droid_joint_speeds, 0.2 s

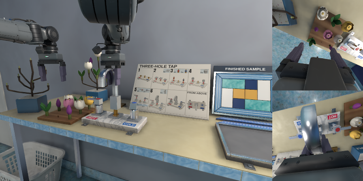R joints -13 -2 -8 108 -30 -97 55, 337 -145 189, -1 0 -100, 29 96 0, 28. L joints -6 1 -11 103 -2 -97 13, 389 172 196, 0 0 -100, 0 -100 0, 94. Torso joints 707. Base. Camera -267 -299 275, 98 9 -20, 9 -100 0

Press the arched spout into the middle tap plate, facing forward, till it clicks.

[0.03, 0.11, -0.08, -0.17, 0.03, 0.19, 0.08, 0.83, 0.00, 0.00, 0.00, 0.00, 0.00, 0.00, 0.00, 0.00, 0.000, 0.000, 0.000, 0.00]
